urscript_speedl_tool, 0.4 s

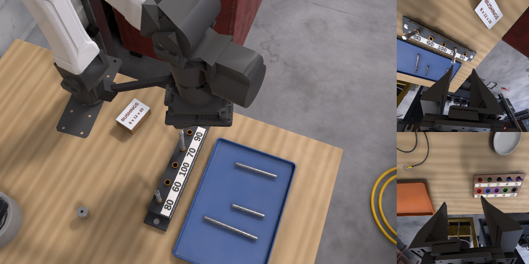R -70 606 -235, -6 100 2, 20 -1 98, 75. L -33 596 315, 13 99 5, 8 -6 99, 41. Camera 723, 0 90 43, 100 0 0

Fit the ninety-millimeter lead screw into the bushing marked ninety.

speedl(in_tool([0.000, 0.000, 0.000, 0.00, 0.00, 0.00]), a=5) # right
rq_move(0) # right
speedl(in_tool([0.128, -0.035, 0.051, 0.08, -0.35, -0.12]), a=5) # left
rq_move(116) # left
